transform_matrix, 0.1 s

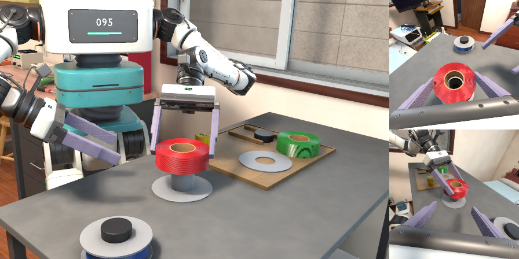R 559 -81 115, 13 86 -50, 99 -15 0, 109. L 585 75 98, 64 -35 -69, -48 -87 0, 122. Base. Camera 1381 -262 443, -86 40 -32, 41 91 4
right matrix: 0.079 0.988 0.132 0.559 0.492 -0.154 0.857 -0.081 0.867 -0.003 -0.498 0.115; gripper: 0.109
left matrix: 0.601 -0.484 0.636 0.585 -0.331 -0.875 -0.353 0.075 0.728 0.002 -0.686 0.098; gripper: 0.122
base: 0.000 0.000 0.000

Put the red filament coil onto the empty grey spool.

right matrix: 0.079 0.988 0.132 0.559 0.492 -0.154 0.857 -0.081 0.867 -0.002 -0.498 0.115
left matrix: 0.599 -0.485 0.637 0.585 -0.331 -0.875 -0.354 0.076 0.729 0.001 -0.684 0.095; gripper: 0.114
